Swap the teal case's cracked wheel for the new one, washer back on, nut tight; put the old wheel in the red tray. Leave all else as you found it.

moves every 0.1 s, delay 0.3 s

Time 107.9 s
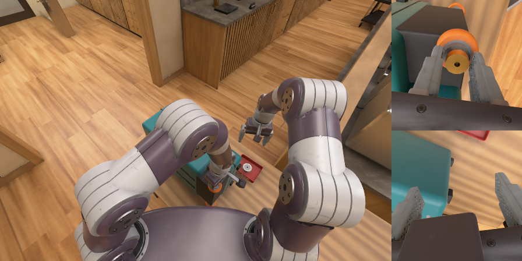C553 R565668363500600500599500483094e557562314 L523683320499600500434500425035e499564299

hold
hold
hold
hold
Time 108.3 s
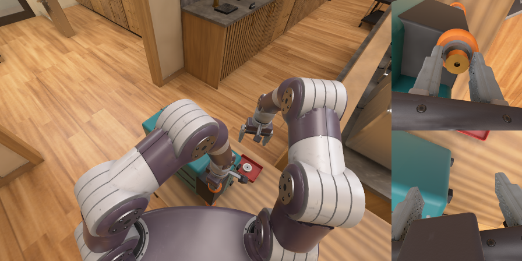C553 R565668363500600500599500483094e557562314 L523683320499600500443500418026e499564299

hold
L499499499500523499500
L499499499500545499500
L499499499500554500500
L499499499500555500500
L499499499499555500500
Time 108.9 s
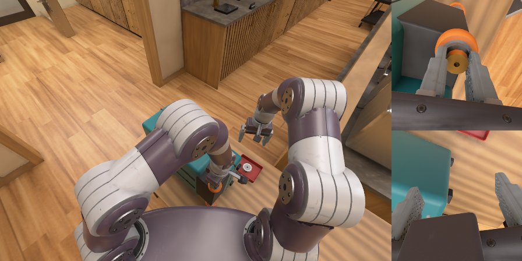C553 R565668363500600500599500483094e557562315 L523683320500600500434500425026e499564299

L499499499499555500500
L499499499500555500500
L499500499500555500500
L499499499499555500500
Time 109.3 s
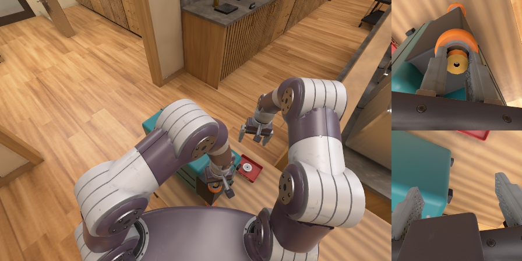C553 R565668363500600500599500483094e557562314 L523683320500600500400500494026e499564299

L499499499500555500500
L499499499500555500500
L499499499499555500500
L499499499499555500500
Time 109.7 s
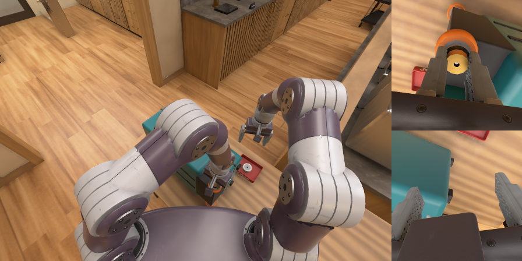C553 R565668363500600500599500483094e557562314 L523683320500600500426500567026e499564299

L499499499499555499500
L499499499499555499500
L499499499500555500500
L499500499500555500500
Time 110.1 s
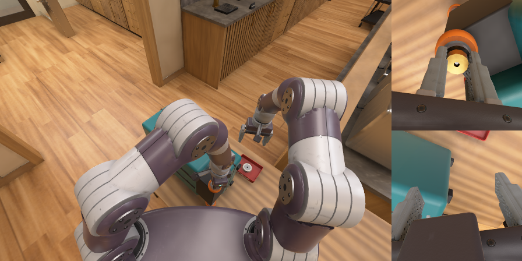C553 R565668363500600500599500483094e557562314 L523683320500600500497500600026e499564299

L499500499500554500500
L499499499500549500500
L499499499499542500500
L499499499500534500500
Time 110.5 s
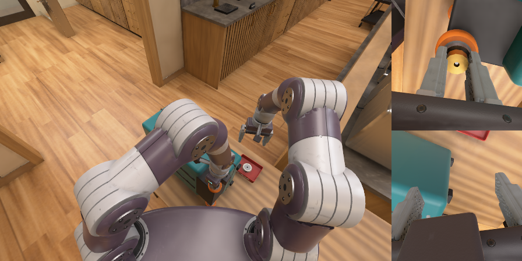C553 R565668363500600500599500483094e557562314 L523683320500600500569500572026e498564299

L499499499500528500500
L499499499500523500500
L499499499500520500500
L499499499500518500500
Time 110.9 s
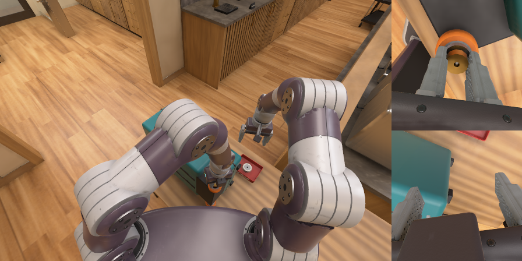C553 R565668363500600500599500483094e557562314 L523683320500600500598500519026e498564299

L499499499500517500500
L499499499500513500500
L499499499500509500500
L499499499500496500500
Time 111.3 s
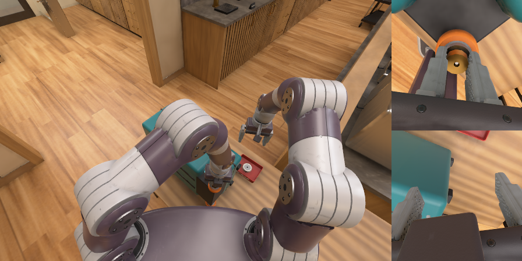C553 R565668363500600500599500483094e557562314 L523683320500600500599500490026e498564299

L499499499500494500500
hold
hold
hold
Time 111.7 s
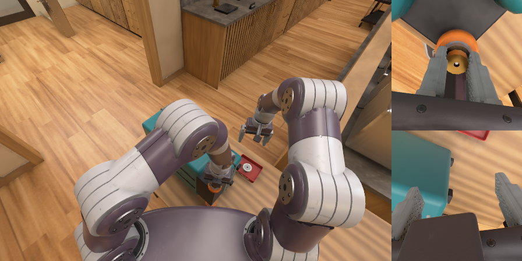C553 R565668363500600500599500483094e557562314 L523683320500600500598500481026e498564299

L499499499500500500515
hold
hold
hold
L499496499
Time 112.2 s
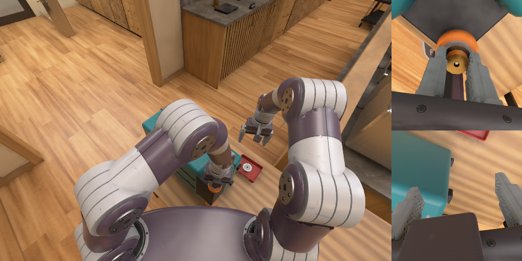C553 R565668363500600500599500483094e557562314 L523683320500600500599500483041e498564299

L499490499
L498481499500500500503
L496472499
L490467501501500500523
L479467502
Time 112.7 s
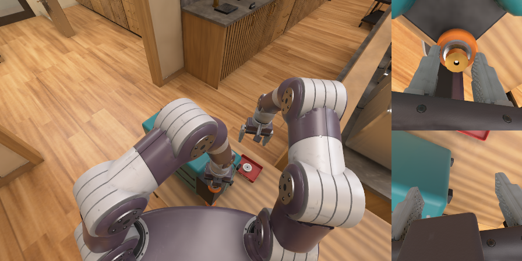C553 R565668363500600500599500483094e557562314 L523681320500600500599500483041e498563299

L472470503500500500518
L471474504
L475480503500500501509
L481486501
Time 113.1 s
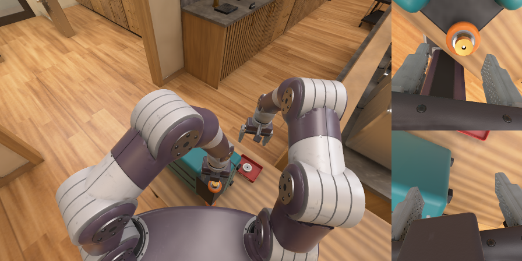C553 R565668363500600500599500483094e557562314 L519669320500600500599500483067e490554295

L489492500
L495496500
hold
L499499499500500500500
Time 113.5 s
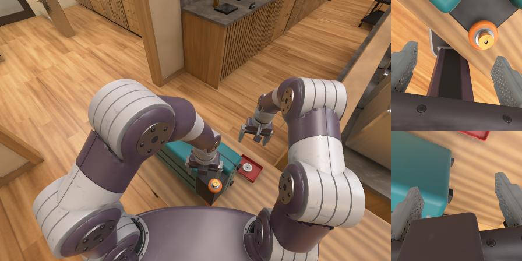C553 R565668363500600500599500483094e558562314 L509660322500600501599500483094e481547291

hold
hold
hold
hold
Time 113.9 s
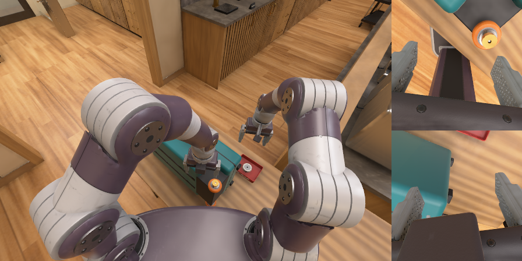C553 R565668363500600500599500483094e557562314 L508659322500600500599500484094e480547291

hold
hold
hold
hold
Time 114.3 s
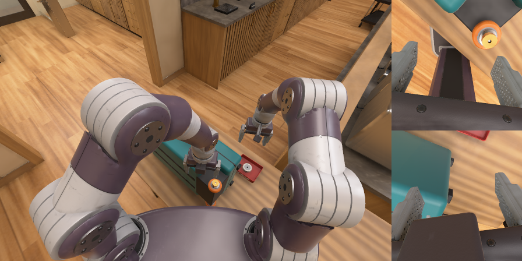C553 R565668363500600500599500483094e557562314 L508659322500600500599500484094e480547291

hold
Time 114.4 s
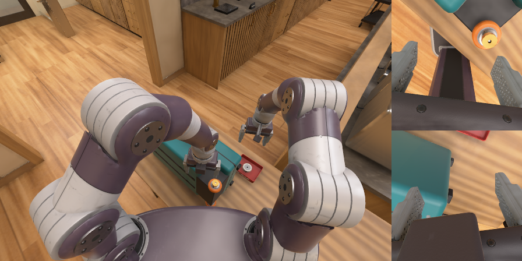C553 R565668363500600500599500483094e557562314 L508659322500600500599500484094e480547291

hold
hold
hold
hold
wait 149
done
